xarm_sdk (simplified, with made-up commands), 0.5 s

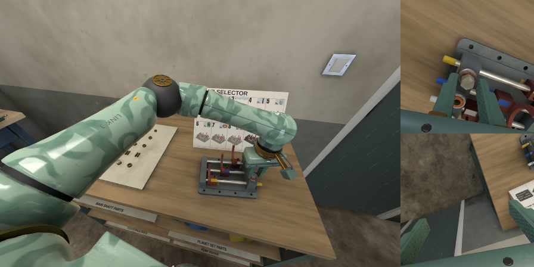R 516 -369 481, 0 0 -100, 0 100 0, 110. L 448 -55 104, 0 0 -100, -42 91 0, 27. Base. Camera 137 30 525, 70 27 -66, 36 -93 0
right.set_servo_cartesian([516.1, -368.5, 480.5, 179.9, -0.2, 180.0])
right.set_gripper_position(850)
left.set_servo_cartesian([448.4, -55.0, 104.2, 179.9, 0.1, -155.5])
left.set_gripper_position(206)
base.move(0.0, 0.0, 0.0)

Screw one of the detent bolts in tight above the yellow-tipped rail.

left.set_servo_cartesian([447.8, -54.7, 103.7, 180.3, 0.0, -153.0])
left.set_gripper_position(0)
